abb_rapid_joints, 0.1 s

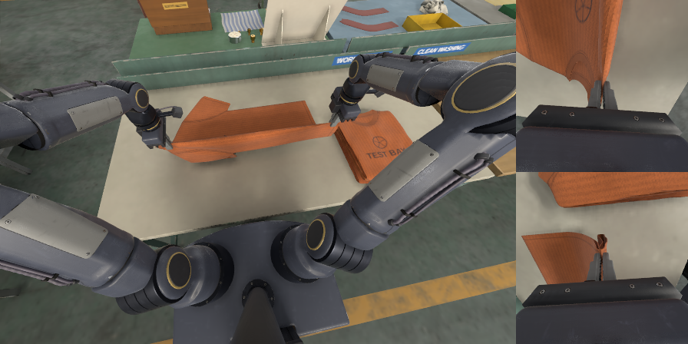R joints 24 20 9 92 -24 59 -96, 472 -379 158, 11 0 -99, -99 0 -11, 3. L joints 5 21 11 100 -29 57 -70, 473 228 158, 11 0 -99, -99 0 -11, 4. Torso joints 477. Base. Camera 37 -12 672, 47 -8 -88, -18 -98 0
T_ROB_R: MoveAbsJ [23.6,19.5,9.2,92.1,-24.0,58.9,-95.9], vmax, fine, tool0;
T_ROB_R: g_MoveTo 3.3;
T_ROB_L: MoveAbsJ [5.1,21.3,11.3,100.3,-29.2,57.5,-70.2], vmax, fine, tool0;
T_ROB_L: g_MoveTo 3.9;
Set_torso [476.8];
Set_base [0.0,0.0,0.0];

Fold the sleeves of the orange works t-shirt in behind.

T_ROB_R: MoveAbsJ [25.0,17.4,8.8,97.2,-24.2,54.2,-96.2], vmax, fine, tool0;
T_ROB_R: g_MoveTo 0.6;
T_ROB_L: MoveAbsJ [5.3,19.3,10.8,105.8,-30.7,52.7,-68.5], vmax, fine, tool0;
T_ROB_L: g_MoveTo 1.0;
